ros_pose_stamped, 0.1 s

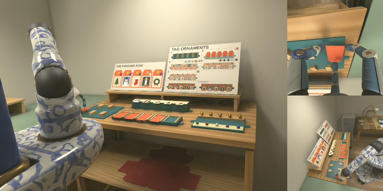R 511 377 889, 31 -4 -95, 57 81 15, 65, tips 0 -41 147, 35 21 147, -35 20 147. Base. Camera -402 -580 1248, 85 46 -24, 46 -89 -9
pose: {position: {x: 0.5110, y: 0.3771, z: 0.8890}, orientation: {x: 0.310, y: 0.937, z: 0.028, w: 0.156}}
gripper: {position: 0.0654}
thumb: {thumb_x: 0.0000, thumb_y: -0.0406, thumb_z: 0.1465}
index: {index_x: 0.0353, index_y: 0.0206, index_z: 0.1467}
middle: {middle_x: -0.0351, middle_y: 0.0204, middle_z: 0.1468}
base: {forward: 0.0000, left: 0.0000, turn_left: 0.000}

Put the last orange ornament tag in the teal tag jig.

pose: {position: {x: 0.5113, y: 0.3772, z: 0.8892}, orientation: {x: 0.310, y: 0.937, z: 0.029, w: 0.156}}
gripper: {position: 0.0569}
thumb: {thumb_x: 0.0000, thumb_y: -0.0351, thumb_z: 0.1465}
index: {index_x: 0.0303, index_y: 0.0176, index_z: 0.1468}
middle: {middle_x: -0.0301, middle_y: 0.0174, middle_z: 0.1468}
base: {forward: 0.0000, left: 0.0000, turn_left: -0.001}
